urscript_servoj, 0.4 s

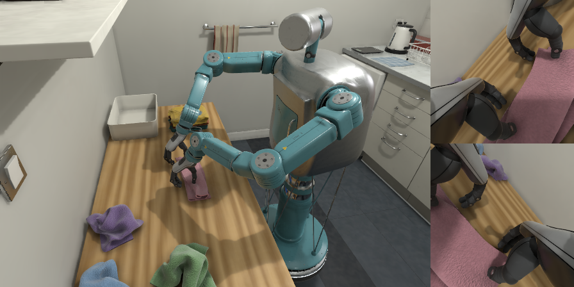R joints 101 19 -124 81 68 -42 67, 576 -97 32, -17 -4 -98, 96 21 -18, 42, tips 15 18 124, 21 75 126, 4 75 125. L joints 73 20 -81 82 44 -70 54, 561 55 30, -17 3 -98, -96 20 17, 41, tips 15 -19 124, 21 -75 125, 4 -75 125. Torso joints 276. Base. Camera 625 873 772, -18 -81 -56, -98 22 0
servoj([1.7562, 0.3327, -2.1608, 1.4218, 1.1911, -0.7411, 1.1653]) # right
rq_move(144) # right
set_thumb([0.015, 0.018, 0.124]) # right
set_index([0.021, 0.075, 0.126]) # right
set_middle([0.004, 0.075, 0.125]) # right
servoj([1.2680, 0.3408, -1.4131, 1.4308, 0.7715, -1.2147, 0.9475]) # left
rq_move(146) # left
set_thumb([0.015, -0.019, 0.124]) # left
set_index([0.021, -0.075, 0.125]) # left
set_middle([0.004, -0.075, 0.125]) # left
set_torso([0.276])
set_base([0.000, 0.000, 0.0000])

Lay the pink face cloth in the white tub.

servoj([1.7414, 0.3265, -2.1625, 1.4142, 1.1689, -0.7343, 1.1763]) # right
set_thumb([0.015, 0.017, 0.124]) # right
set_middle([0.004, 0.076, 0.125]) # right
servoj([1.2646, 0.3370, -1.4261, 1.4218, 0.7658, -1.1997, 0.9552]) # left
rq_move(145) # left
set_thumb([0.015, -0.020, 0.125]) # left
set_index([0.021, -0.076, 0.126]) # left
set_middle([0.004, -0.076, 0.125]) # left
